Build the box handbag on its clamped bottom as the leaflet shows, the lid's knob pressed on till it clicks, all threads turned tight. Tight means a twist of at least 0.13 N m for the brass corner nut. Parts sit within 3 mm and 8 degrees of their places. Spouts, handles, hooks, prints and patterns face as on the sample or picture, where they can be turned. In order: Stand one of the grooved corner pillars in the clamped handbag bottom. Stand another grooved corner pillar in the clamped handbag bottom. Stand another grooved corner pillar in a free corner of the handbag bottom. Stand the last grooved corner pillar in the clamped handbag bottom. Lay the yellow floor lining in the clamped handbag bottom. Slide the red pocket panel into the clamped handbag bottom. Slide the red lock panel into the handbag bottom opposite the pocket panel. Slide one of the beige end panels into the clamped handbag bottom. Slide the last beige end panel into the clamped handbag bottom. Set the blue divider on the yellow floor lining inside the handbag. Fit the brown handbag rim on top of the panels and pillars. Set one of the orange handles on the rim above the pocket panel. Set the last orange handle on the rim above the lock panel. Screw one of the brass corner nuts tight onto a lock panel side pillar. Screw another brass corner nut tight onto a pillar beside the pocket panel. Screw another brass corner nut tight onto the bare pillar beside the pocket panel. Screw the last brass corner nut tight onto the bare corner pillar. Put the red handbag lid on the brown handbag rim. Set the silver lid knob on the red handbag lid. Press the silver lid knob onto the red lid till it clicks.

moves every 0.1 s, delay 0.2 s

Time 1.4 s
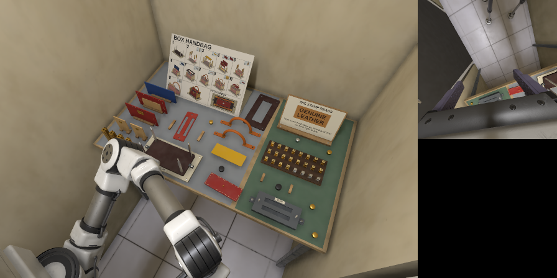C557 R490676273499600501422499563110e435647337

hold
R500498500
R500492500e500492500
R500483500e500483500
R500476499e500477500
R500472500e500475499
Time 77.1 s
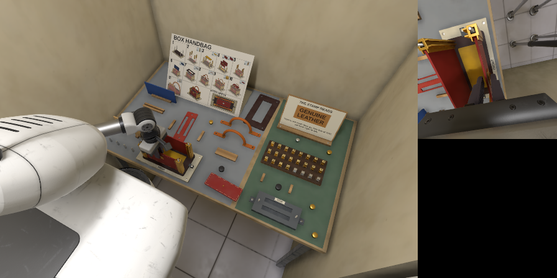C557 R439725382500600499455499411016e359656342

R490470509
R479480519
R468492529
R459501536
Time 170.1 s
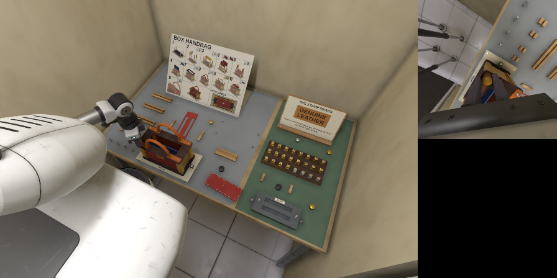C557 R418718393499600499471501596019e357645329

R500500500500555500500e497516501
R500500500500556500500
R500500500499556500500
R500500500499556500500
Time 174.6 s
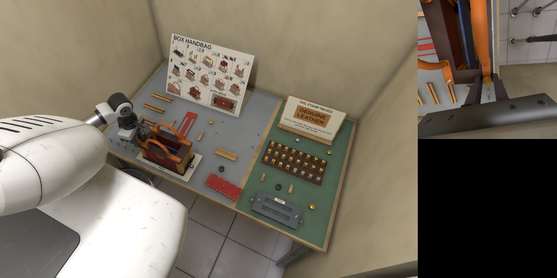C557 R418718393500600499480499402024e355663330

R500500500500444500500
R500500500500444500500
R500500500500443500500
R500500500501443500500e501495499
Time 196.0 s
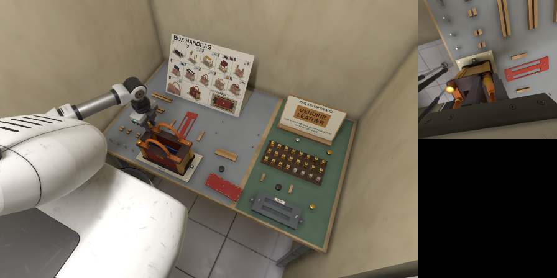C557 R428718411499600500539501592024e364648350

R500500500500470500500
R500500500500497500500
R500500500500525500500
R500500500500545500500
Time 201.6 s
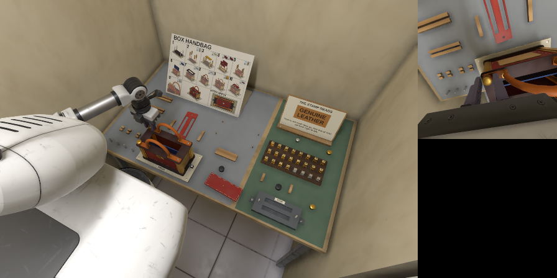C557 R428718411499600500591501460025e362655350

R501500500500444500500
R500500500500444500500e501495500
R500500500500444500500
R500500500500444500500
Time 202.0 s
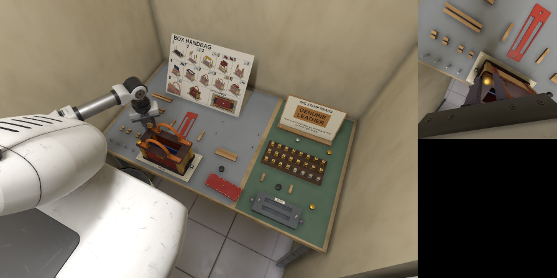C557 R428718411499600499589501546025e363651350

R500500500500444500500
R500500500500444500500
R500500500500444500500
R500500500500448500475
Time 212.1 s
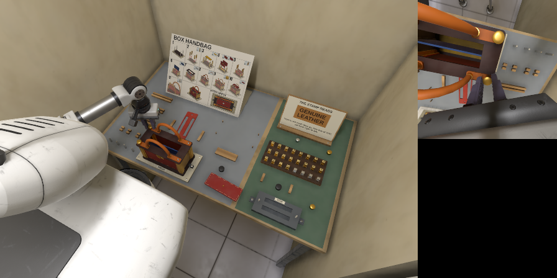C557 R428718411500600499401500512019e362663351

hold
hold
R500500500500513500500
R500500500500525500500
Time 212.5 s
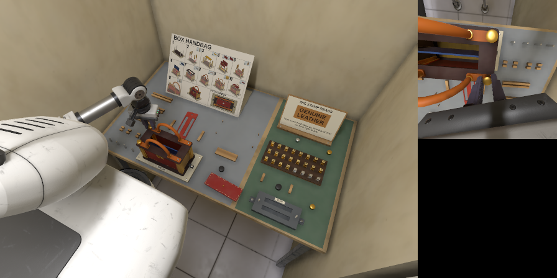C557 R428718411500600500401500515018e362663350

R500500500500521500500e500504500
hold
hold
hold
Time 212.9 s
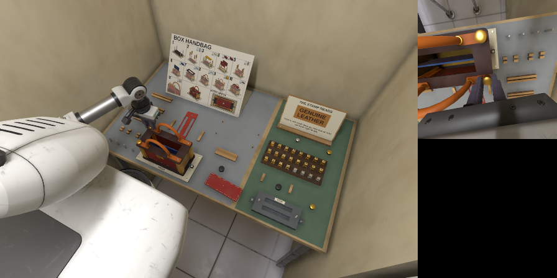C557 R428718411500600500407500538018e362664350

R500500500500501500510
hold
hold
hold
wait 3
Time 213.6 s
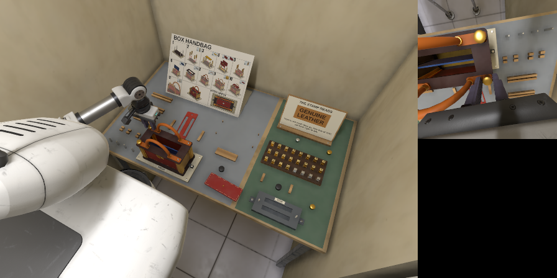C557 R428718411500600500408500538028e362664350

hold
R500492500
R500482500
R500468500
R500460499
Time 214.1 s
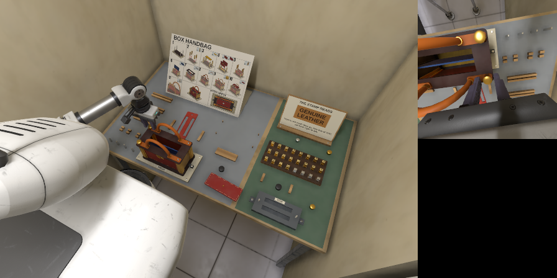C557 R428716411500600500408500538028e362664350

R500459500
R500464500
R501473500
R501482499e502486501
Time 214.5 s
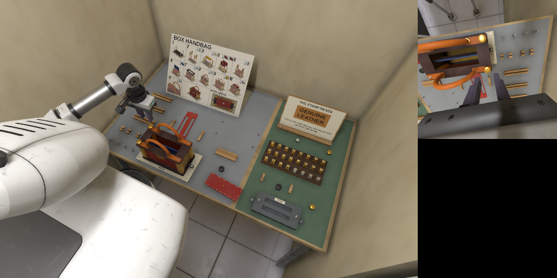C557 R428699411500600500408500538028e363655350

R500491500e501491501
hold
hold
hold
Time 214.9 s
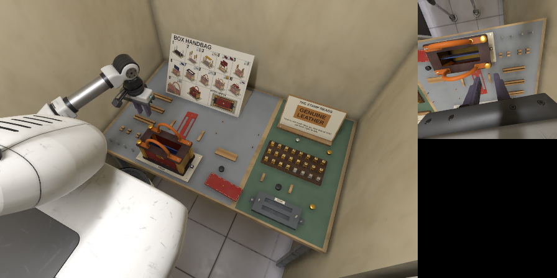C557 R428694411500600500408500538028e363651351

hold
B502495500
B506487500
B511477500
B514469500
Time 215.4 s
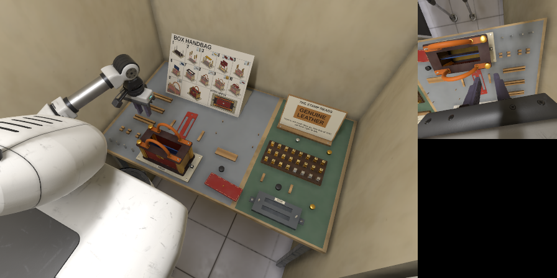C557 R428694411500600500408500538028e364651351

B516464500
B517463500
B516466500
B513472500
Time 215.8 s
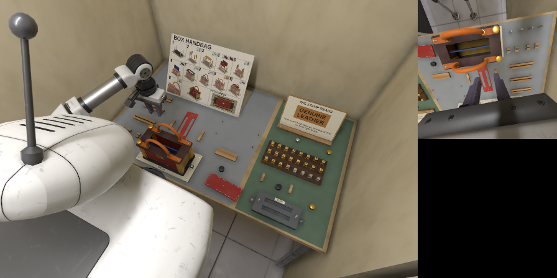C557 R441694411500600500408500538028e376651350

B509480500
B505490500
hold
hold
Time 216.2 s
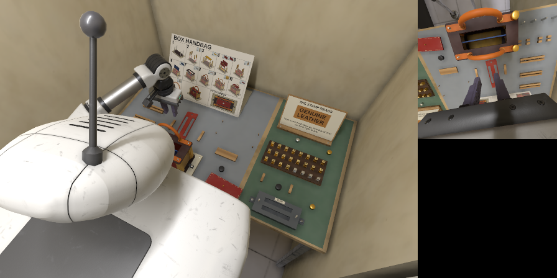C557 R455694411499600500408499538028e391651350

hold
hold
hold
hold
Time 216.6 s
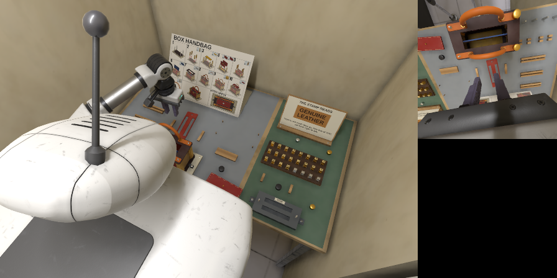C557 R454694411500600500408500538028e390651350

hold
hold
hold
R509503499500496500507
R520506498500490500500
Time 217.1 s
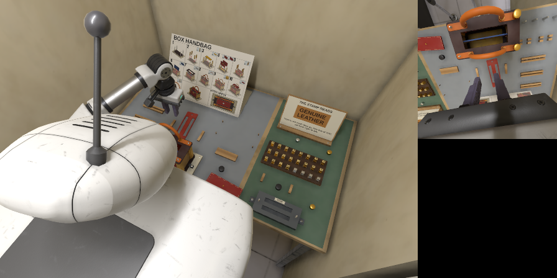C557 R455694411500600500408500538028e390651350

R536510497500482500500
R549513497500476500500
R558516496500472500500
R562517496500470499500
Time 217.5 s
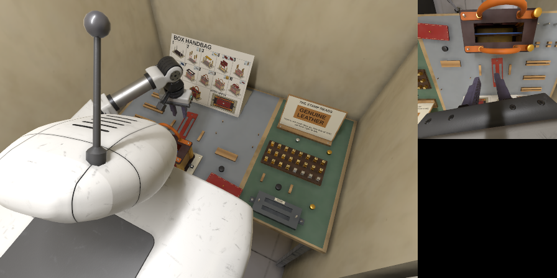C557 R465697410499600500402499521035e393650354

R563517495500469499500
R563517495500469499500
R563517495500469500500
R563518495500468500500
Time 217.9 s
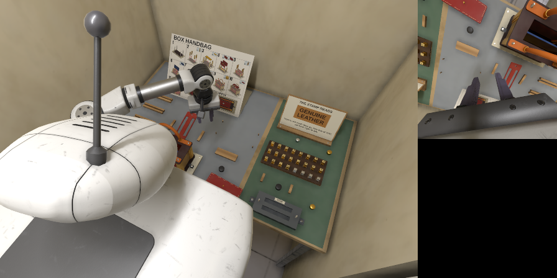C557 R490704407499600500402499480035e406646370

R563518495500468499500
R562517495500468499500
R562517495500469499500
R563517495500469499500
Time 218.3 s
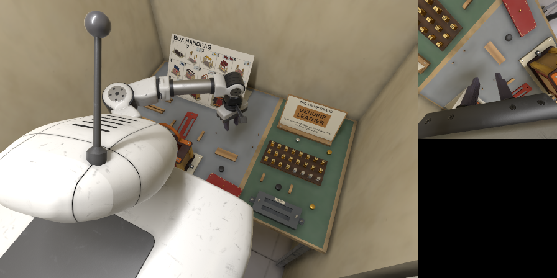C557 R518712405499600500424499435035e431644388

R563517495500469499500
R563517495500468500500
R562517496500468500500
R562518496500469499500
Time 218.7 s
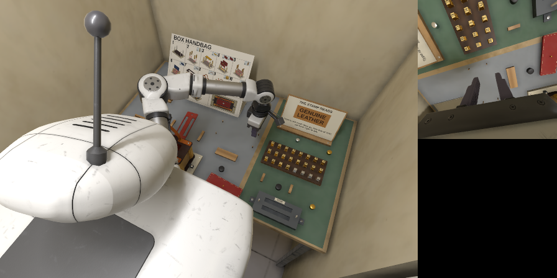C557 R541718403499600499454499411035e450645394

R562518496500469499500
R563518495500469500500
R563517495500469500500
R562518495501469500500
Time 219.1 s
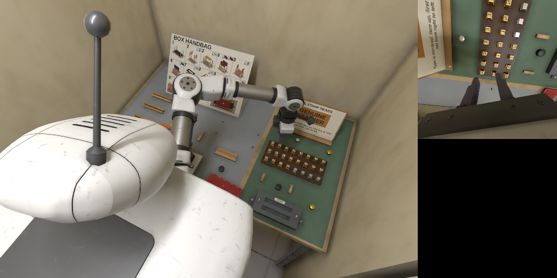C557 R570726400499600499502499400035e482650397

R562517496501468499500
R562518496500468499500
R561518497500469500500
R559518496500470500500
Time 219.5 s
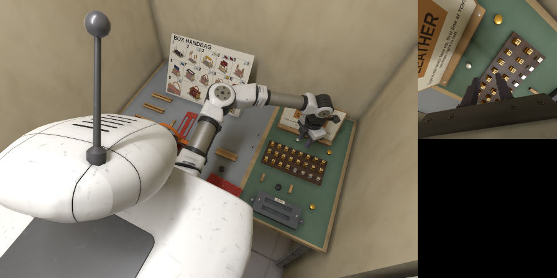C557 R595733397499600499545499411035e508657390

R552515497501474500500
R542512498501478500500
R530509499501485500500
R519507500500490499500
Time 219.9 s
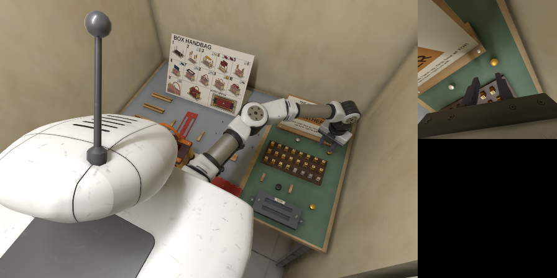C557 R615739396499600499572500430035e526664379

R509504501500495499500
hold
hold
hold
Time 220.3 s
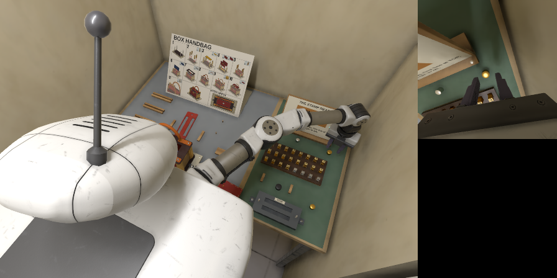C557 R622741395499600499580500440035e537669369

hold
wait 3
R499506501
R497514501501500500500
R497519501
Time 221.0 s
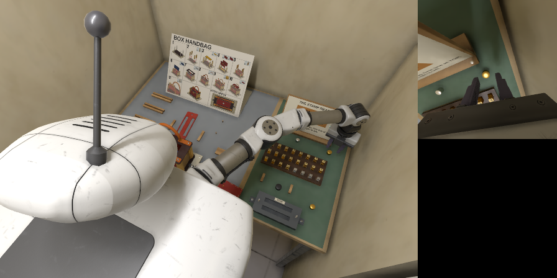C557 R622741395500600499580500440035e537670369

R498519501
R499515500
R500510500
R500505500
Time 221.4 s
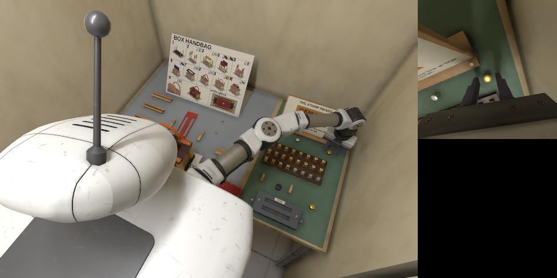C557 R621749396500600500580500440035e537673369

hold
hold
R500500500500500501464
hold
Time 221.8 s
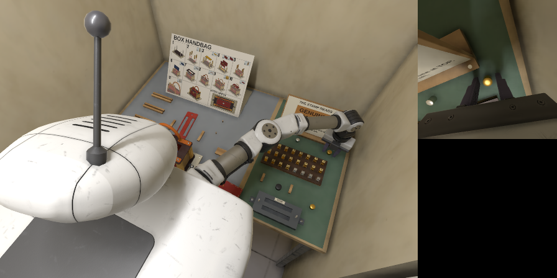C557 R621750396500600500580500440035e537674369

hold
hold
hold
hold
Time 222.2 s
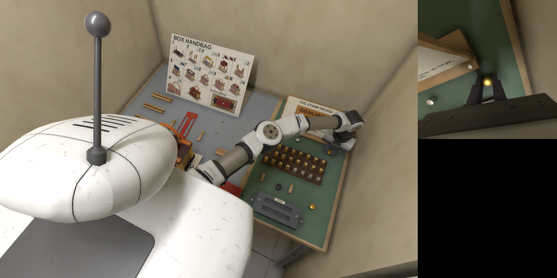C557 R621751396499600500580501440019e538674368

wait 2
R499488500500499500500
R496477500500498500500
R487468500500495499500
R476467499500490500500
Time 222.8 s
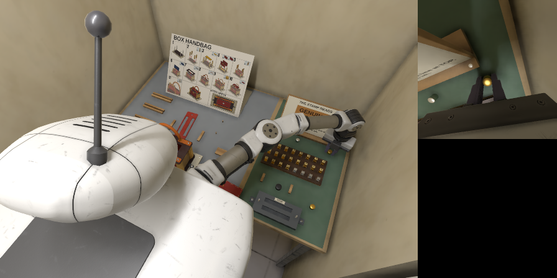C557 R621746396499600500581501441019e536671370

R459473499500483500500
R446481497499478500500
R438487497499475500500
R437487497499474500500
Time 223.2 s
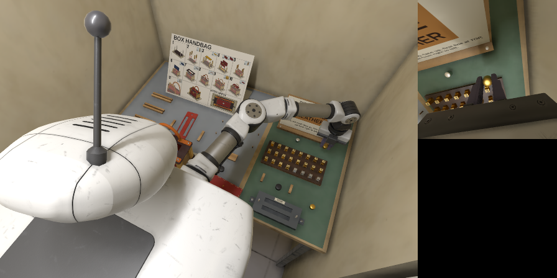C557 R606736395500600501591501459019e518659385

R437488497499474501500
R436488497499474501500
R436488497499474501500
R436488498500474500500
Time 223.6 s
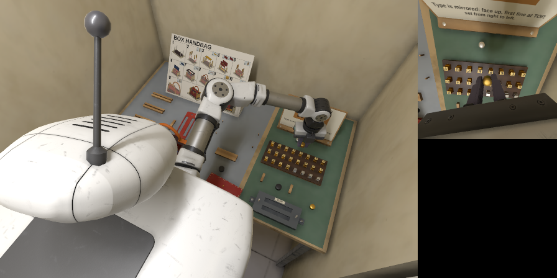C557 R580731394500600501600501494019e494647394

R436488498500474500500e439482501
R436488497499474500500e436491499
R436488497499474501500e434501497
R437488498499474501500e435501492
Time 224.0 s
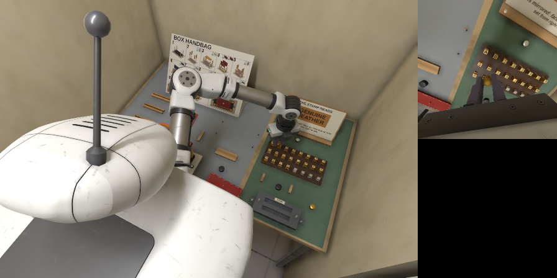C557 R557726394500600501597500526019e475640395

R437489498500473500500e433505487
R437488498500473500500e433499480
R436488498500474500500e437493473
R436488498499474501500e438497469
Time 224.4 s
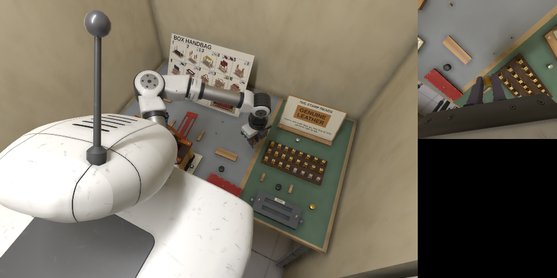C557 R528721393500600501578500563019e441640390

R436488498499474501500e438505465
R437488498500474500500e441503458
R437488499500474500500
R437488498500474500500
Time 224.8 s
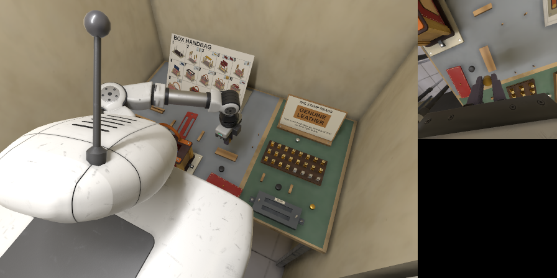C557 R502716392500600500550500587019e416640376

R440489498500476500500
R445490498500478501500
R455493498499482501500
R467497499500486500500
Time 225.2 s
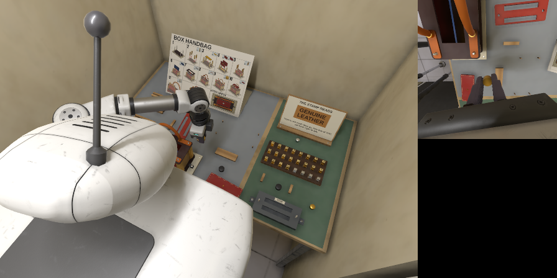C557 R478711392500600501517499598019e398636354

R481505500500492500500
R491511500
R497510500500499501500
hold
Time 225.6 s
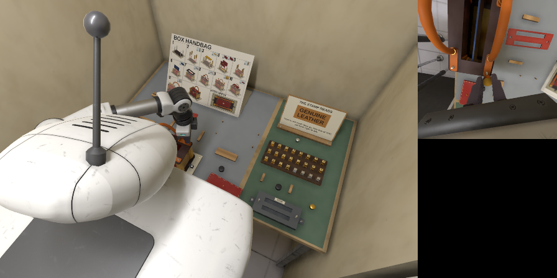C557 R469712391500600500504500600019e393636346

hold
hold
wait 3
R500503500499500499500
R500506500e498508502
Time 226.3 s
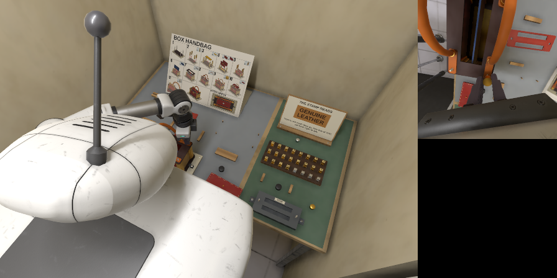C557 R468714391499600500504500600019e393636346

R500508499499500499500
R500508499
R500507500
R501506500
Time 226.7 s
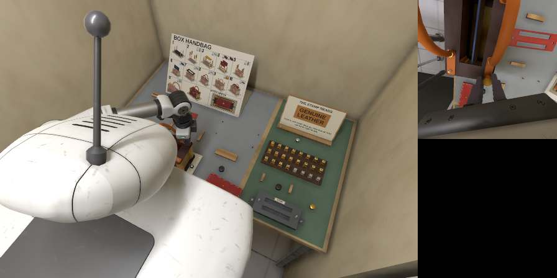C557 R468716391500600499504501600019e392639347

R500504500
hold
hold
R500502500500522500500
R500502500500543500500
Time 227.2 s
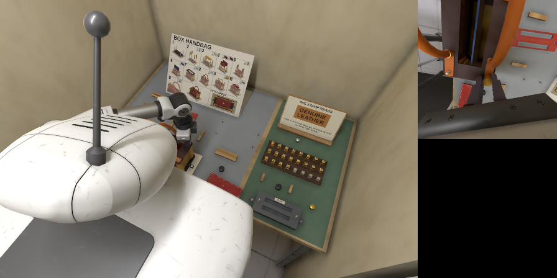C557 R468718391500600499504501600019e392640347

R500502500500555500500
R500502500501556500500
R500502500501556500500e495518501
R500501499500556500500
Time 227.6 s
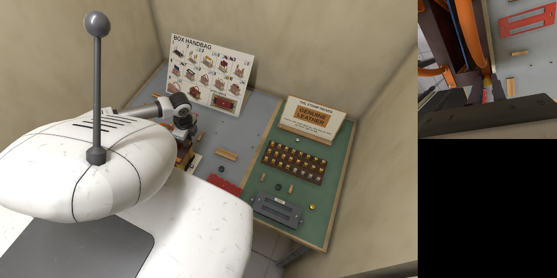C557 R468718391500600499557501582019e391644348

R499501499500557500500
R499501499500557499500
R499501499500556500500
R499501499500556500500
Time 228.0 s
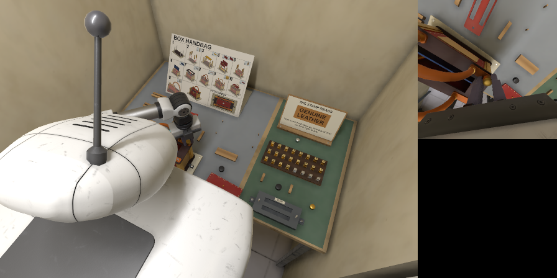C557 R469718391500600499596500527019e390648348

R499501499500556500500
R498501499500557500500
R498501499500557500500
R498501499500556500500
